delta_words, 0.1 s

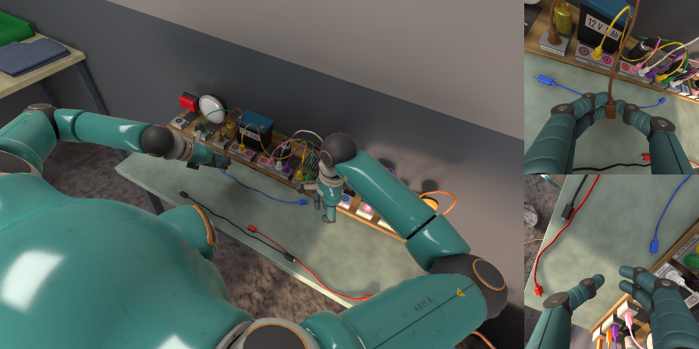R 194 627 395, 9 100 1, -12 0 99, 20, tips 0 -19 145, 12 18 146, -12 18 147. L -85 620 554, 56 73 40, 81 -40 -43, 7, tips 0 12 144, 12 -11 145, -12 -13 146. Base. Camera 729, 4 77 64, 100 -5 0

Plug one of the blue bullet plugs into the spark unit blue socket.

R left 9 away 6 tipaway 0t500501500i500500500m500499500 L left 21 up 1 away 9 tipaway 7 cw 5 tipright 3 close 7t500489495i500509496m500511496 B500500500
